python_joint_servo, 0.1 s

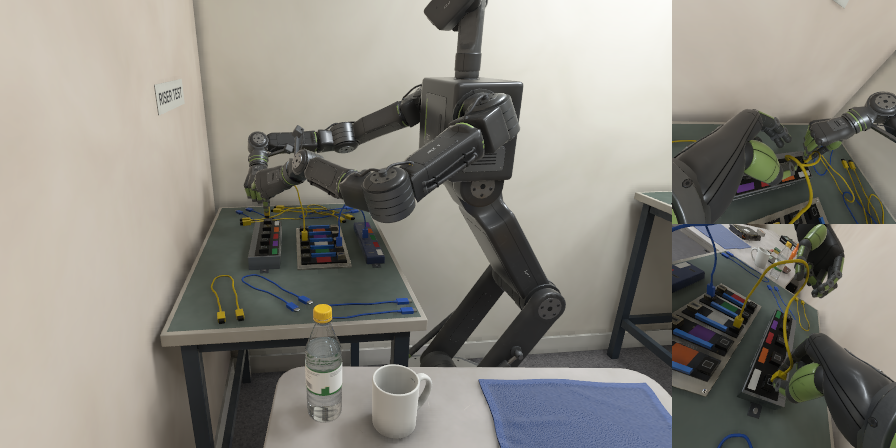R joints 61 29 -48 48 96 -85 -73, 569 -201 96, -10 11 -99, 12 99 10, 1, tips 15 36 124, 16 57 126, 7 45 63, -10 43 56, -21 42 51. L joints 65 30 -77 97 -136 33 -82, 544 -71 202, -4 -83 -55, -100 2 4, 27, tips 15 -26 124, 24 -68 125, 7 -68 125, -10 -40 66, -21 -39 60. Torso joints 456. Base. Camera 500 1186 553, -10 -93 -35, -99 11 -1
right.servo_j([1.057, 0.500, -0.830, 0.840, 1.671, -1.477, -1.282])
right.gripper.move(0.001)
right.move_thumb(0.015, 0.036, 0.124)
right.move_index(0.016, 0.057, 0.126)
right.move_middle(0.007, 0.045, 0.063)
right.move_ring(-0.010, 0.043, 0.056)
right.move_little(-0.021, 0.042, 0.051)
left.servo_j([1.133, 0.515, -1.346, 1.695, -2.375, 0.582, -1.427])
left.gripper.move(0.027)
left.move_thumb(0.015, -0.026, 0.124)
left.move_index(0.024, -0.068, 0.125)
left.move_middle(0.007, -0.068, 0.125)
left.move_ring(-0.010, -0.040, 0.066)
left.move_little(-0.021, -0.039, 0.060)
torso.move(0.456)
base.move(0.000, 0.000, 0.000)

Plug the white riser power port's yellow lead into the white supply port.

right.servo_j([1.109, 0.435, -0.848, 0.694, 1.671, -1.554, -1.412])
right.gripper.move(0.000)
right.move_thumb(0.017, 0.047, 0.121)
right.move_index(0.018, 0.045, 0.122)
right.move_ring(-0.010, 0.042, 0.056)
right.move_little(-0.021, 0.042, 0.050)
left.servo_j([1.134, 0.515, -1.346, 1.694, -2.374, 0.581, -1.427])
left.gripper.move(0.028)
left.move_middle(0.007, -0.069, 0.125)
left.move_little(-0.021, -0.039, 0.059)
